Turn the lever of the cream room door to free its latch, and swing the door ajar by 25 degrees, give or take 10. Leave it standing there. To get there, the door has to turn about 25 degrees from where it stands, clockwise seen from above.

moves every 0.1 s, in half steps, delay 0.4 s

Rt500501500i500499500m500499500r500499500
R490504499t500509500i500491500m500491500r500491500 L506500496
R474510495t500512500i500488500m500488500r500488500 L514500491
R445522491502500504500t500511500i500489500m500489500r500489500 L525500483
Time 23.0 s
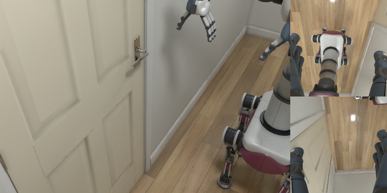C542 R551659533500600500585500448126t500425645i523574647m500574647r477574647e613559504 L612642450500600500415500552126t500576645i523426647m500426647r477426647e690575437

R419532484502498508500t500509499i500490499m500490499r500490499 L541500474
R403538477505498514500t500507499i500489499m500489499r500489499 L554500465
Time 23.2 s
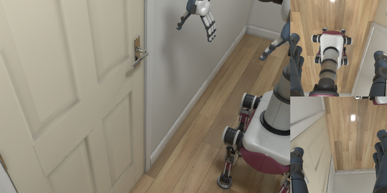C542 R551659533500600500585500448126t500425645i523573647m500573647r477573647e613559504 L612642450500600500415500552126t500576645i523426647m500426647r477426647e690575437

R399540473505496520500t500506500i500489500m500489500r500489500 L564500461
R402540469507496526500t500506500i500488500m500488500r500488500 L572500456
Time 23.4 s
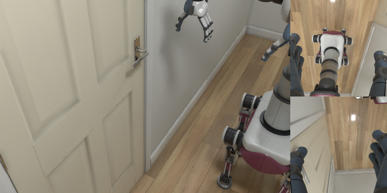C542 R548661532500600500585500448112t500434646i523564647m500564647r477564647e610560504 L614642449500600500415500552126t500576645i523426647m500426647r477426647e692574436

R408538465510496532500t500507500i500487500m500487500r500487500 L578500454
R420532462512494535500t500508500i500488500m500488500r500488500 L578500452
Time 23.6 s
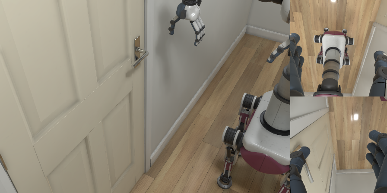C542 R538664531497600501586503448102t500438645i523558647m500558647r477558647e604562503 L619642446500600500415500552126t500576645i523426647m500426647r477426647e696574434

R436526461512492539500t500509500i500488500m500488500r500488500 L574500454
R452518466512492539500t500510499i500495500m500495500r500495500e519524475 L566498459
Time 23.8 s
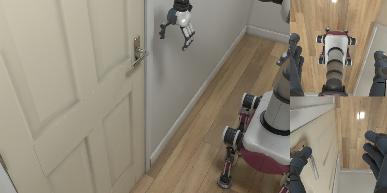C542 R528669528490599504586511450092t500441645i523552647m500552647r477552647e597567501 L626642442499600500415500552126t500576645i523426647m500426647r477426647e702574432

R464514470512494539500t500510500i500495500m500495500r500495500e523516479 L560500465
R473512471512494539500t500511500i500496500m500496500r500496500 L547500474
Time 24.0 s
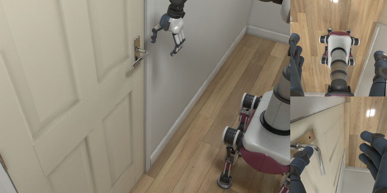C542 R518672524479597507585522451081t500445645i523544647m500544647r477544647e594572498 L634642437499600500415500552126t500576645i523426647m500426647r477426647e711574429

R479510475512494539500t500510500e501484510 L531500480
R485512483512494537500t500502500i500498500m500498500r500498500e451440567 L515500489
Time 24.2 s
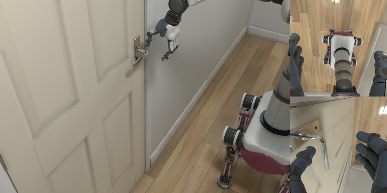C542 R512675520466593511582535455070t500449645i523538647m500538647r477538647e595577495 L641642432499600500415499552126t500576645i523426647m500426647r477426647e719575427

R487506487512494533500t500511498i500493499m500493499r500493499e428434588
R487502483510494532500t500502500i500499500m500499500r500499500e443470559
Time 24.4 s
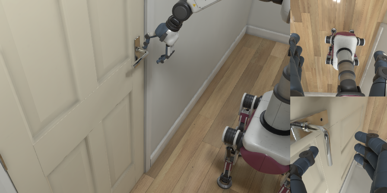C542 R508676517453587514577548458063t500455645i523536647m500536647r477536647e597579492 L647642429499600500415500552126t500576645i523426647m500426647r477426647e726576426

R487504485512494533500t500510498i500496499m500496499r500496499
R485506485512494537500t500501500i500503500m500503500r500503500 L502502496
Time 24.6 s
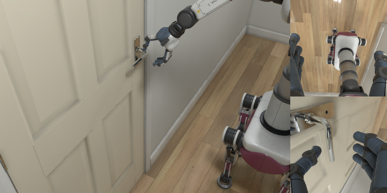C542 R506677515441579517571560463056t500460645i523534647m500534647r477534647e598579492 L650642427500600500415500552126t500576645i523426647m500426647r477426647e729576425

R482508491512494539500
R478510495512492537500
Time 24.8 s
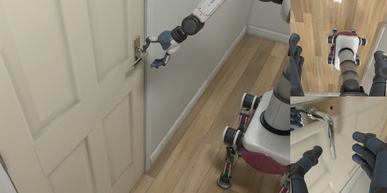C542 R504678514433571519564569467050t500463645i523531646m500531646r477531646e590571501 L650641427500600500415500552126t500576645i523426647m500426647r477426647e730576425

R474512497512492537500t500499501
R468514500512494533500 L500500500
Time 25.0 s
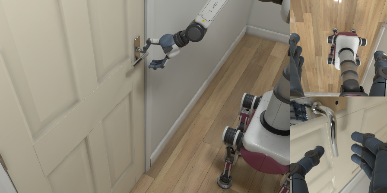C542 R503678512424562520556578471046t500466644i523530646m500530646r477530646e587572503 L651642427500600500415500552126t500576645i523426647m500426647r477426647e730576425

R456516504507496522500
R450518509503498510500
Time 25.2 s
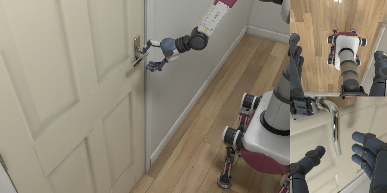C542 R500679512416550521545586476048t500466644i523532646m500532646r477532646e586577499 L651642427500600500415500552126t500576645i523426647m500426647r477426647e730577425

R458514510
R474508507
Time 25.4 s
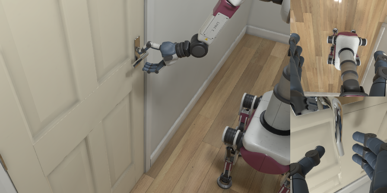C542 R497680511410538520534592480049t500465645i523533646m500533646r477533646e585584495 L651642427500600500415500552126t500576645i523426647m500426647r477426647e730576425

R490502503
hold
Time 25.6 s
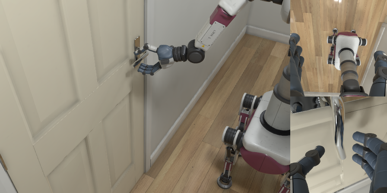C542 R492681512407531520528594483050t500465645i523533646m500533646r477533646e583591493 L651642427500600500415500552126t500576645i523426647m500426647r477426647e730576425

hold
R496514498502500500500t500505500i500496501m500496501r500496501
